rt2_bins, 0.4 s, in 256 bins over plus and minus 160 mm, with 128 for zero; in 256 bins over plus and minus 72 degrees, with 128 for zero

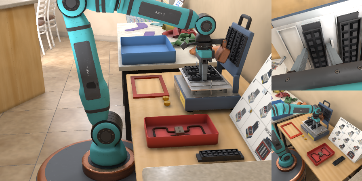R 466 159 127, 0 0 -100, -42 91 0, 49. Camera 764 -1367 639, -35 87 -35, 93 36 -3

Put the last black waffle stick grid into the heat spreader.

0 138 96 169 128 128 128 142
